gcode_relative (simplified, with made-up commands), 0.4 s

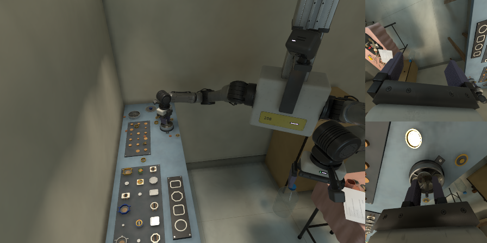R 42 -667 56, 0 0 -100, -96 28 0, 28. L 580 62 386, 0 0 -100, 0 -100 0, 94. Camera 1078 -129 914, -74 -30 -60, -36 93 -1

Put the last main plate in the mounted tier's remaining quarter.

T1 G91 G1 X-0.6 Y0.4 Z-2.7 A0.0 B0.0 C0.0 S24.6
